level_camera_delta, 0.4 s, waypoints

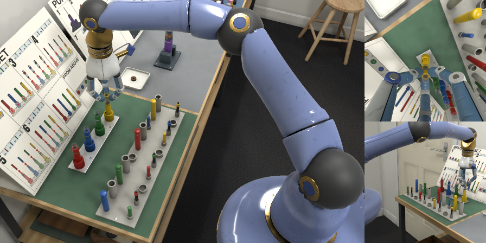R -163 690 689, 0 100 0, 21 0 -98, 11, tips 0 -13 146, 12 7 146, -11 6 147. Base. Camera 801, 6 75 66, 100 -7 0

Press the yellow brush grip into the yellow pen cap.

R500519500500500500489t500505498i492496496m509495495
